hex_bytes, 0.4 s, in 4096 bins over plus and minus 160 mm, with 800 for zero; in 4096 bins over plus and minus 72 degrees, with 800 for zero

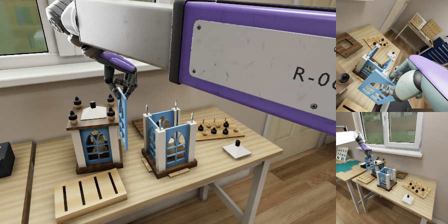R -128 227 567, -4 100 -2, 90 4 44, 0, tips 14 40 122, 23 56 122, 3 55 122, -8 28 70, -16 29 61. Base. Camera 550, 0 44 90, 100 -1 0

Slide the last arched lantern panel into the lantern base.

8C4BBD5097DD7F87FFFFF800800800800800800800800800800800800800800800800800800
